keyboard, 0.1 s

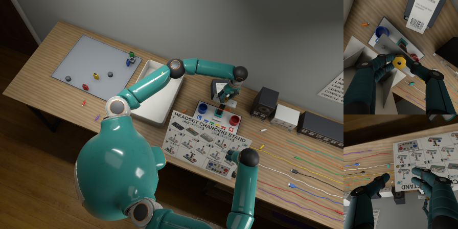R 363 1163 310, 13 97 21, -87 1 49, 47, tips 0 -33 146, 12 31 146, -12 31 146. L 366 1262 681, -3 100 -1, 96 3 29, 20, tips 0 18 145, 12 -19 146, -12 -20 146. Base. Camera 1492, 5 91 42, 100 -6 0

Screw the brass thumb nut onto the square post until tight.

L> e12 x15
